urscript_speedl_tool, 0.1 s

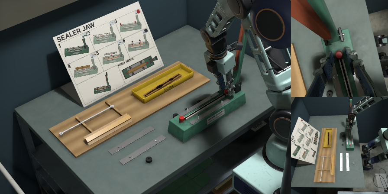R 224 1060 1388, 20 96 17, 62 0 -78, 32. Base. Camera 1151, -5 61 79, 100 8 0

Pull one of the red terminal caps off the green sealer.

speedl(in_tool([-0.001, 0.001, 0.005, 0.00, 0.00, 0.00]), a=5)
rq_move(239)
set_base([0.000, 0.000, 0.00])
